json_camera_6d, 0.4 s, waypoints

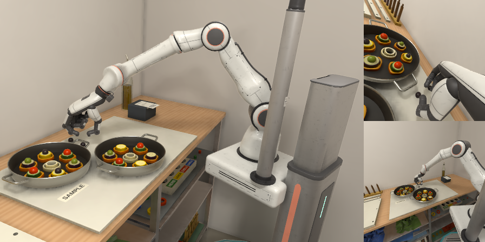R -408 62 1278, -8 92 39, -99 -3 -14, 14, tips 24 42 155, 24 92 156, 9 62 105, -14 57 94, -30 55 85. Base. Camera 599, 8 -93 -35
{"arm": {"position": [-0.408, 0.062, 1.278], "rotation": [0.117, 0.400, -0.909, -0.990, -0.027, -0.139], "gripper": 0.014, "thumb": [0.024, 0.042, 0.155], "index": [0.024, 0.092, 0.156], "middle": [0.009, 0.062, 0.105], "ring": [-0.014, 0.057, 0.094], "little": [-0.030, 0.055, 0.085]}, "base": [0.000, 0.000, 0.000]}

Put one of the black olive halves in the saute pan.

{"arm": {"position": [-0.415, 0.074, 1.287], "rotation": [0.145, 0.368, -0.918, -0.985, -0.032, -0.168], "gripper": 0.014, "thumb": [0.024, 0.042, 0.155], "index": [0.024, 0.091, 0.156], "middle": [0.009, 0.062, 0.106], "ring": [-0.014, 0.057, 0.093], "little": [-0.030, 0.055, 0.085]}, "base": [0.000, 0.000, 0.000]}
